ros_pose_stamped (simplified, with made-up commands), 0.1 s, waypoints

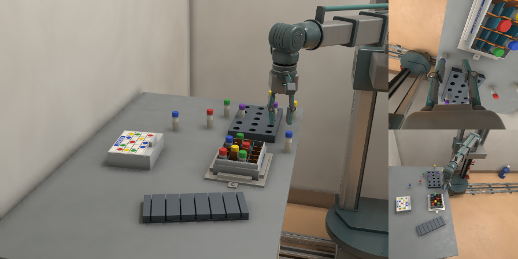R 629 -426 116, 0 0 -100, 29 -96 0, 36. Base. Camera 1861 -372 635, -88 -22 -41, -24 97 0
pose: {position: {x: 0.6287, y: -0.4263, z: 0.1163}, orientation: {x: -0.989, y: -0.147, z: -0.003, w: 0.001}}
gripper: {position: 0.0361}
base: {forward: 0.0000, left: 0.0000, turn_left: 0.000}

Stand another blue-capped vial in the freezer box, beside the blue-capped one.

pose: {position: {x: 0.5993, y: -0.3985, z: 0.1003}, orientation: {x: -1.000, y: 0.010, z: -0.003, w: 0.002}}
base: {forward: 0.0001, left: 0.0000, turn_left: 0.000}
